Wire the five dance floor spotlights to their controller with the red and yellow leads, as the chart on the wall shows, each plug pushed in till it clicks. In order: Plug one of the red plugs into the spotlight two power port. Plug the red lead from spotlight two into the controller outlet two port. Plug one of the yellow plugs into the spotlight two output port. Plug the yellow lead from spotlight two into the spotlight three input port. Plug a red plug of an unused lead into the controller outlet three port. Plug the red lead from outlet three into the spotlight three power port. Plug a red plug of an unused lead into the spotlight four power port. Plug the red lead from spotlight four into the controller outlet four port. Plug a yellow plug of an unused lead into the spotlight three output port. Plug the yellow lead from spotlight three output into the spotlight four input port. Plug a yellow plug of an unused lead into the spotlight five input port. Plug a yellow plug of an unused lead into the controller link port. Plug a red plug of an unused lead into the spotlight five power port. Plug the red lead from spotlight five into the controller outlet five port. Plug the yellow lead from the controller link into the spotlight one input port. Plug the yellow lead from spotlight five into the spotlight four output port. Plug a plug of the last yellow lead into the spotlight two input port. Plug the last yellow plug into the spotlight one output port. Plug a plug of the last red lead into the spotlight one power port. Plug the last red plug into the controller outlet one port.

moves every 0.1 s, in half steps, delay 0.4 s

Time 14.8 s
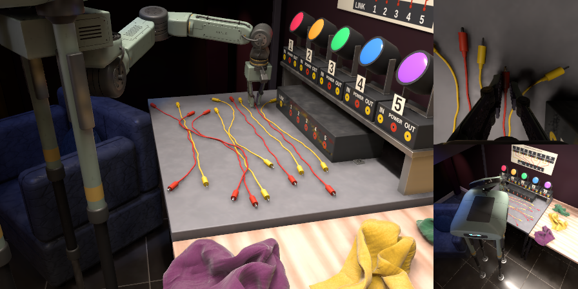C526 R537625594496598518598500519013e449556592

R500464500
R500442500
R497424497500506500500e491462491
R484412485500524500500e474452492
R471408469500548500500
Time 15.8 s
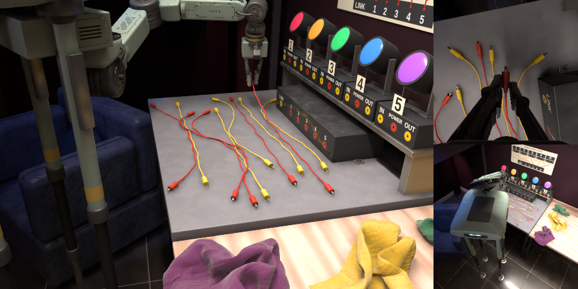C526 R531599588503598518599500488012e441544591

R589478473501594502500e570524495
R609490479500586500500e591526488
R615498488502574499500e596524479
R605506499501548497500e589520473
R591512507501526497500e577520472
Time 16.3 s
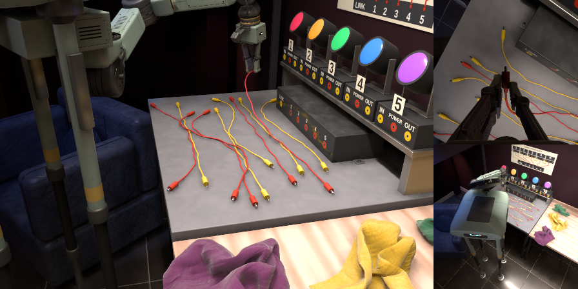C526 R536588578514598512563501422012e438544591

R570514510501510497500e559512476
R548514509
R525508506
R508502503502500499500
R501500502
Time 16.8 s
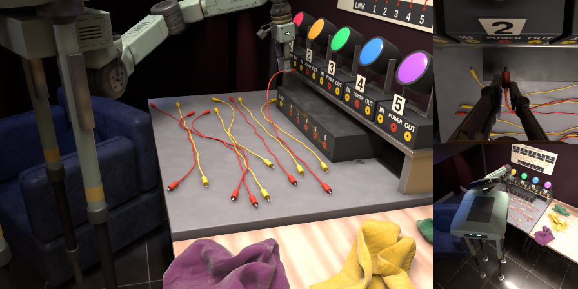C526 R562589577518598504520500402012e462550585

hold
hold
hold
hold
R501500502
hold
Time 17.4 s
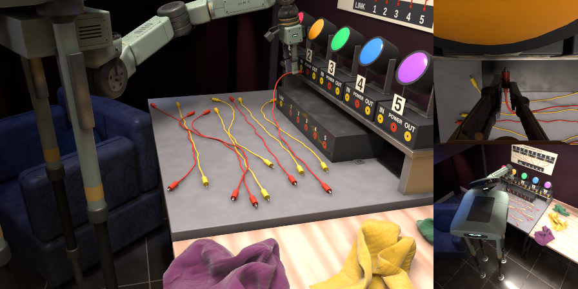C526 R566590578518598505519501402012e467551583

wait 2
R503500501
R506500504
R509500505500498500500
R511502504
R511502504
R511500504
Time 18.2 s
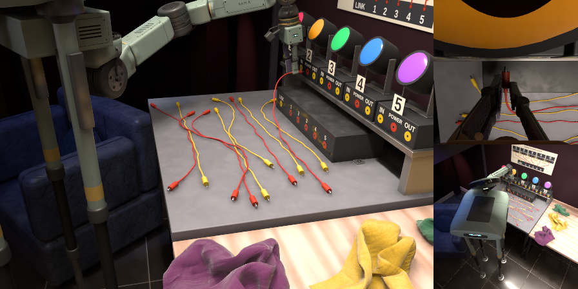C526 R567590578518598505519501402012e468551582

R512498503
R512500503
R512500503
R512500503501500497500
R516502502
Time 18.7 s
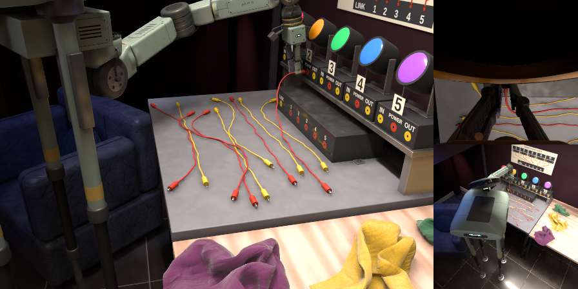C526 R570591579518598505520501402012e470551581

R519502503
R521502504
R523502503502500495500
R521502502
R521502502501500493500
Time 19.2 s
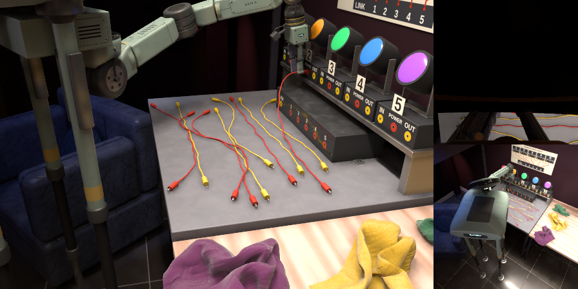C526 R572590580517598505520501402012e473552579

hold
R519502503
hold
R513502501
R504502498
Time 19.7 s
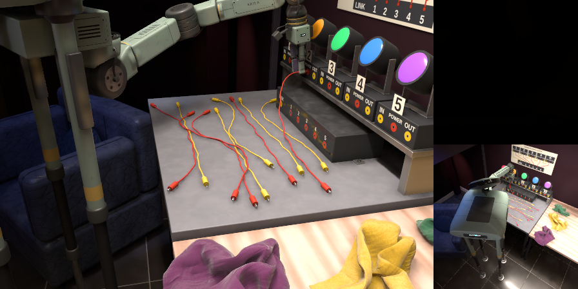C526 R573590580517598505521502402013e475552578

R499502498499500494514
hold
hold
R499502498
hold
hold
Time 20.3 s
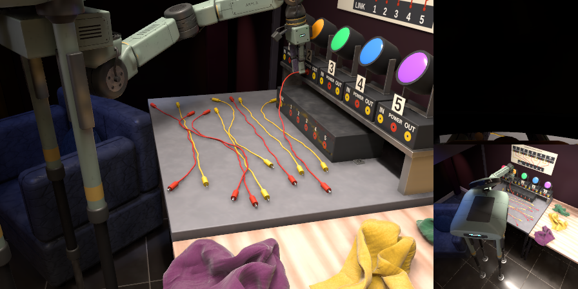C526 R573591580519598505521501402014e473552580

R495494498
R483486497
R465474491500502500500e466478513
R450466481500504500500
R444468457501512502500
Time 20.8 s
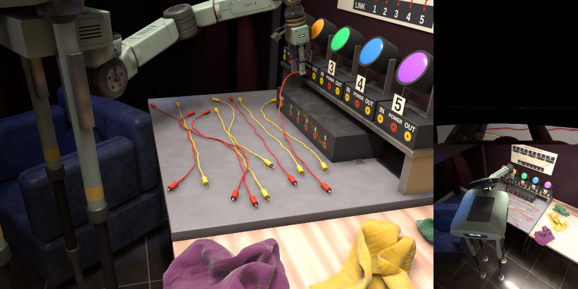C526 R572591579520598505521501402026e472552580

R444482420499524503500
R449496391500534504500e478496510
R452504379500538504500e488494503
R452506375498540505500e497494499
R452506375498542505500e507500497
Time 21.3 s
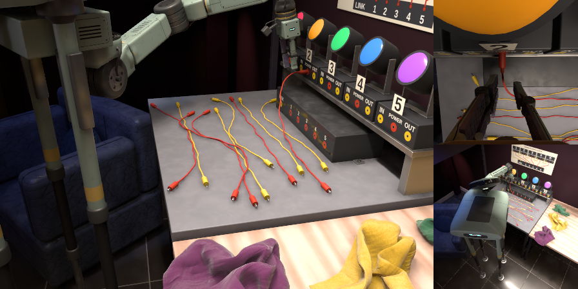C526 R561584573520598505515501401026e462548585

R458508372498542505500e520502491
R464510371501542506500e534500483
R471514368501546506500e548506476
R483516370500546504500e560506467
R495522368500546504500e572508455
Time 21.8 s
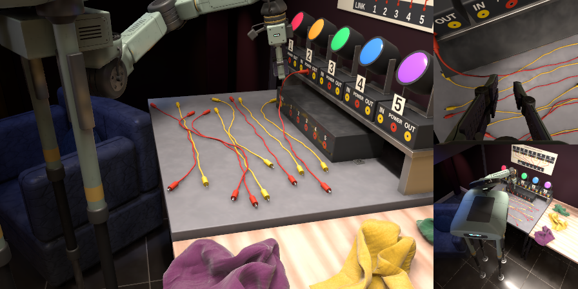C526 R550585545518598499484502401026e461547585

R508526371500546504500e580510444
R519530373502548504500e586512433
R532534376502548504500e589516420
R542536380502546504500e585520411
R552540387502546504500e580524405
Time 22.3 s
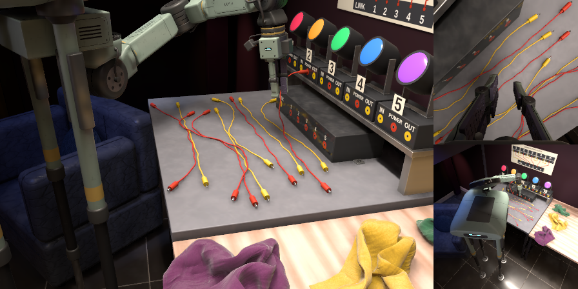C526 R544589508512599494443501418026e478548574

R555540389503546501500e574526396
R557542389503546501500e565528392
R553550399502540499500e554530397
R543560421502528499500e538536419
R531564447501516497500e526536445
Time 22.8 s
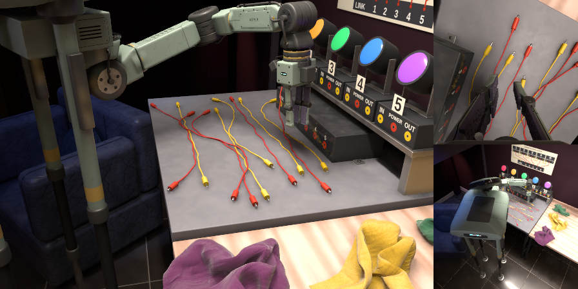C526 R553599476504600492414500449026e500553550

R519554469e512524473
R509536487e505514491
R503516497e501510502
hold
hold
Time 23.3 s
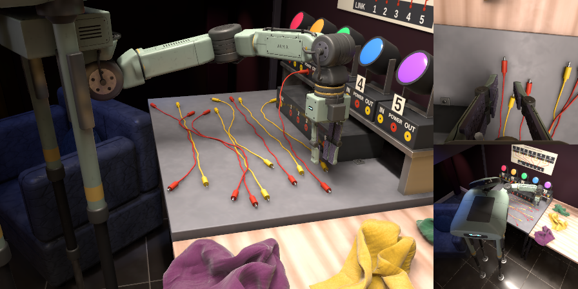C526 R563612455501600494404499474026e509560531

hold
R501510502
R501522502500502500500
R501532502
R501532502500502500500
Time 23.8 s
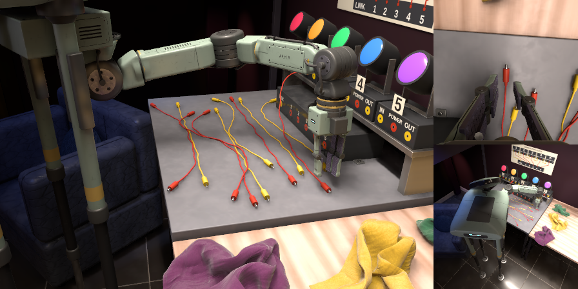C526 R565616454502600493404500474026e510563530

R500528500
R500524500500500500474
hold
R500506500
hold
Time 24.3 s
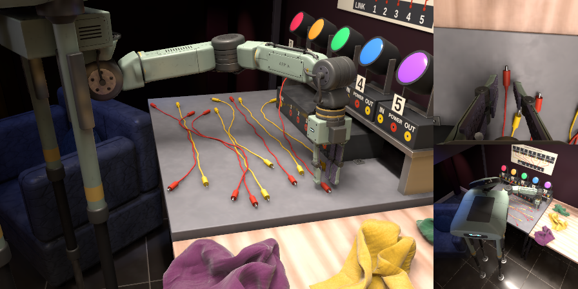C526 R565623454502600493403500475026e510566531

hold
R500500500
R500498500
R500484500e499486498
R500464500e498474496
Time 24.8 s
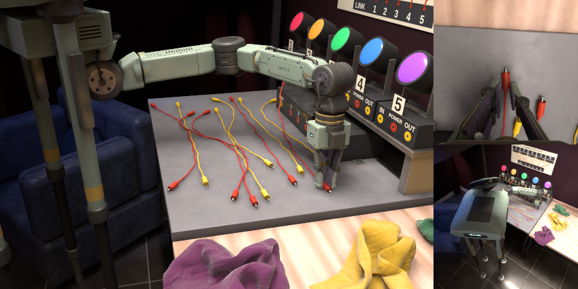C526 R565625454502600493403500475012e510568531

R500442500
R497424503500498500500
R486420522500488500500
R470426546500474500500e478458547
R451448577498458501500e464464582
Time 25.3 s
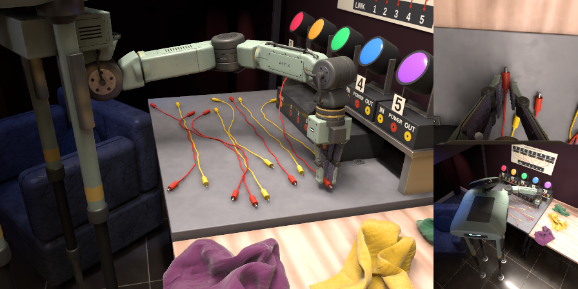C526 R565620454502600493403501475012e510565531

R437470599499446503500e447470607
R432484607499440503500e436476612
R434488611501438502500e429478606
R441492612501438502500e424482598
R447496620499434503500e417484592
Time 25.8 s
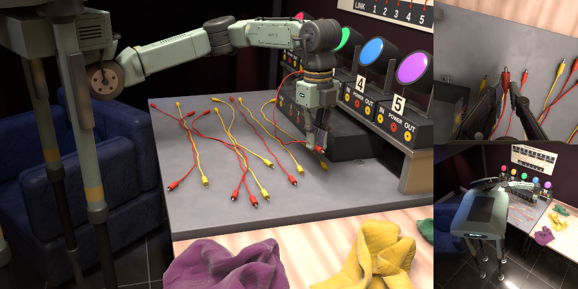C526 R557603466505600493411501454012e505556540

R454502626499432503500e412488586
R462506625501434502500e411492575
R473514624501434502500e413496565
R479518628501434502500e415498556
R490522623500436500500e423504548
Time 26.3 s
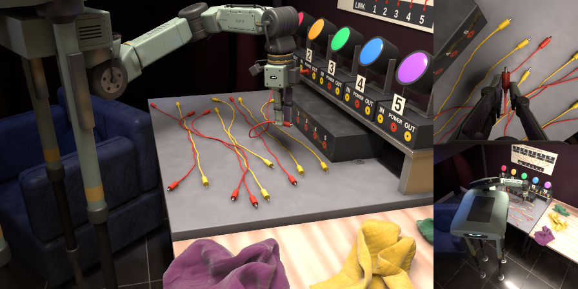C526 R541601499508600496456500410012e481550572

R501528614500442500500e439510536
R526538583500460500500e479514516
R549548550503480501500
R562550525
R561546514502500499500
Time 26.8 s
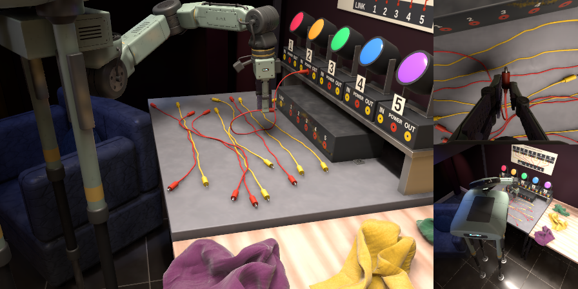C526 R537605528508600500507499400012e464550584

R552538509
R538528507
R522514501
hold
hold
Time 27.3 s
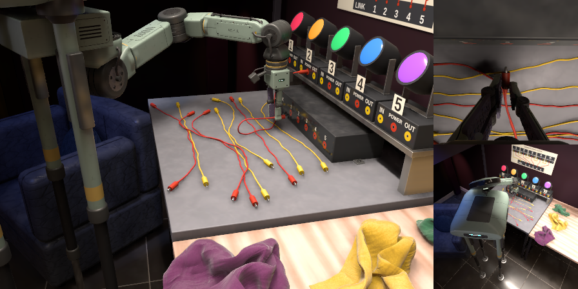C526 R550617539507600502521500402012e468557584

hold
R500500500
R504500500
R510500502
R512500503e506496495
R512500503e505496496
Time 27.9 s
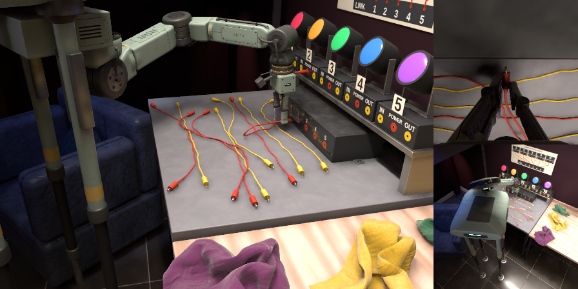C526 R553619539508600502520500402012e470558583

R512500501e505498496
R510500502
R511500504
R512500503
R513500501499500498500
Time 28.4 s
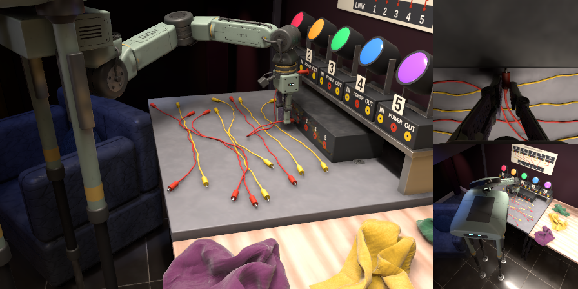C526 R556619539508600502520500402012e472558582

R516500502
R519502503500500496500
R520502504
R522502505
R522502505
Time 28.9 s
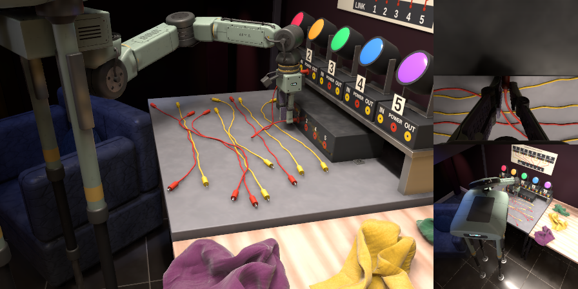C526 R558619540507600501520500402012e473558581

hold
R520502504501500493500
hold
hold
R510502502
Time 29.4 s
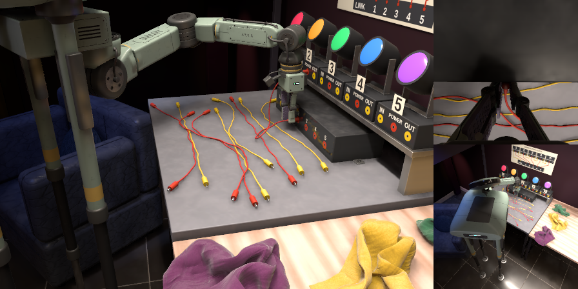C526 R559619540506600501520500402012e475559580

R500502500501500493514
R499502498
hold
R498500501
R496498502
R484490498
R468480492e476480511
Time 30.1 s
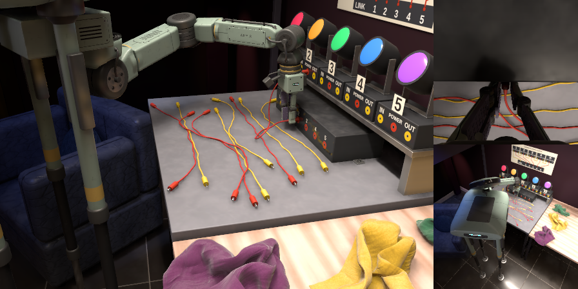C526 R559619540509600502520500402023e474559581

R444466488e460472518
R426454487e448466521
R417446491500498500500e440466523
R413442502500496500500e431464522
R425440538499488503500e423470524
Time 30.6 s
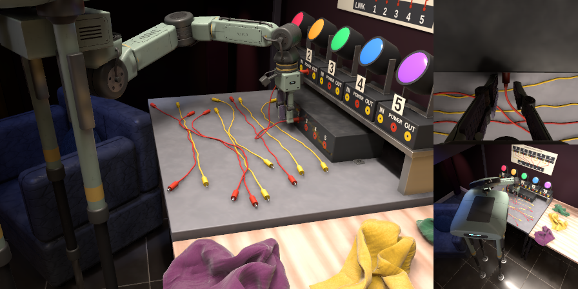C526 R554616539510600502520500402026e469556583

R439440580499478503500e418476522
R459444608497472503500e422482517
R474448622497470503500e437484511
R501460624499472503500e469492505
R528472626501472502500e497494499
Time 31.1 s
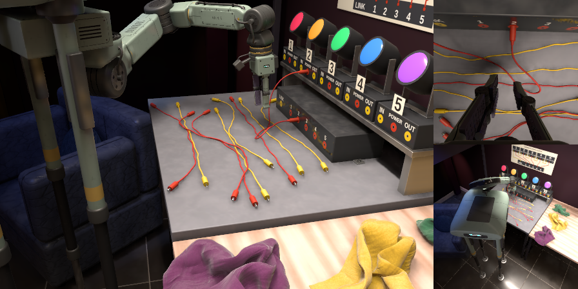C526 R536603541510599503524500403026e454549589

R551486622501472502500e532500492
R567494615501474502500e556506488
R573506609501476502500e571512483
R572520601503478501500e572518481
R556552576502486499500e557532490
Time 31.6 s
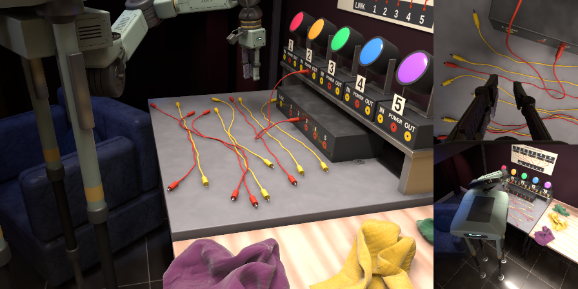C526 R534591575507600503550499414026e443546591

R536578545502492499500e529542500
R520594524e512544508
R512592512
R508576507
R505552506
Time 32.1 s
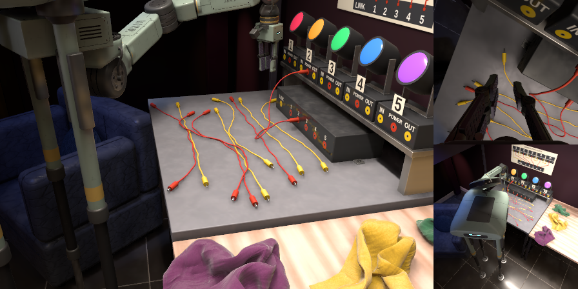C526 R549595598505600503564499423026e457550588

R502524504
hold
R500500500
hold
R500502500
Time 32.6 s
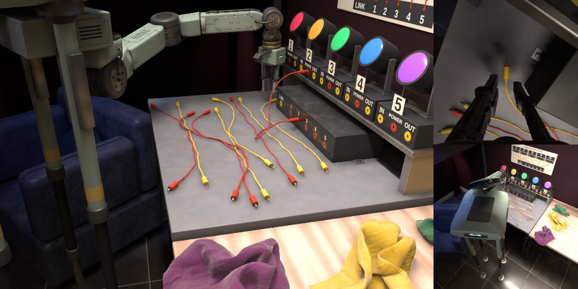C526 R552615602505600504565500424026e459560589

R503510501500502500500
R504522500500504500500
R504532500500504500500
R503534501500504500500
R503530501e498508501
R502522499502500499474
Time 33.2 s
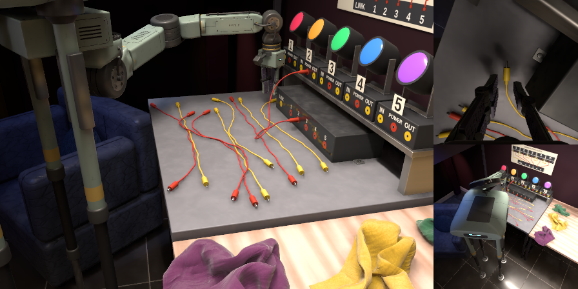C526 R552617602505600504565500424026e459561590

R500512500
R500504500500500500500
hold
R500500500
hold
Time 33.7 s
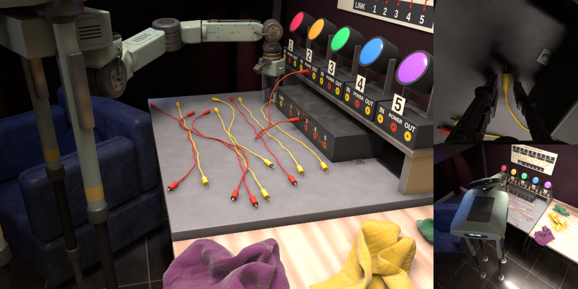C526 R553625602506600504563500422026e460564590

R500498500
R500484500
R500466500
R500442500
R500426500
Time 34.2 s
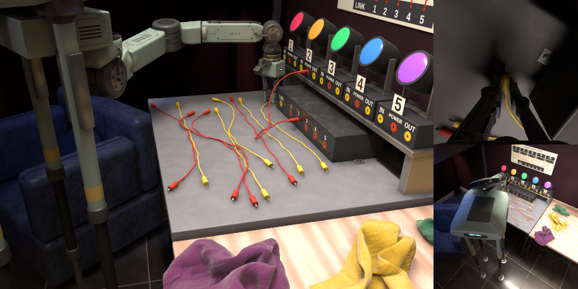C526 R553625602506600504563500422012e460565590

R500416500e506458489
R500418500e505456487
R498414496e507456486
R491420491501502502500e499460487
R467434471503508503500e473460499
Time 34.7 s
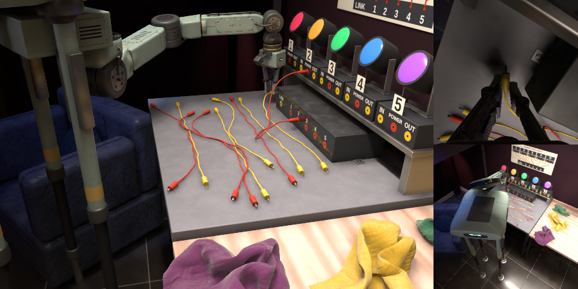C526 R553612602506600504563500422012e460558589

R439450448506514504500e444464512
R419472427508520507500e424468517
R413490414510524508500e427470513
R440498402513530509500e461472500
R479496395516534510500e508476488
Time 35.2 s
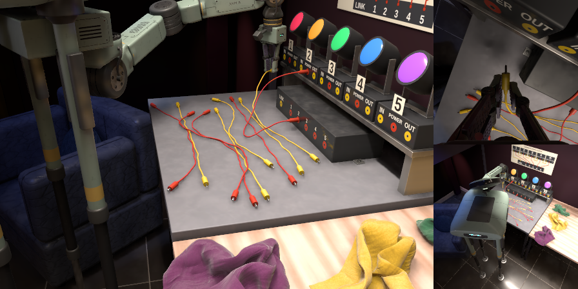C526 R550594599505600506561501421012e459549587

R537494407516534510500e566480470
R586494428514530507500e601488457
R610496448511524504500e614496446
R609500464510520502500e602504445
R600506483508514499500e587512450
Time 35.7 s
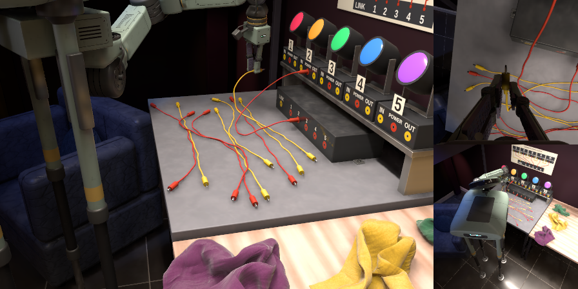C526 R535589574502598519538517409012e451540586

R586514501e570520460
R568516509501502497500e551520468
R548512509
R523508507
hold
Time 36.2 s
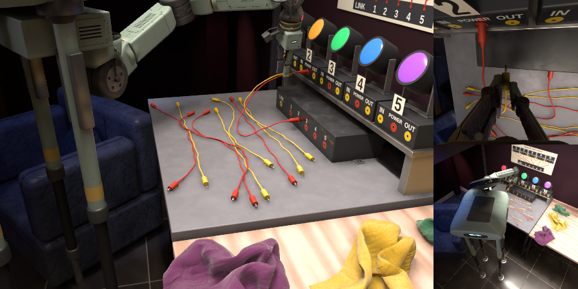C526 R559589564501596526520525405012e473540575

R501502502
hold
hold
R504500500
R509498500
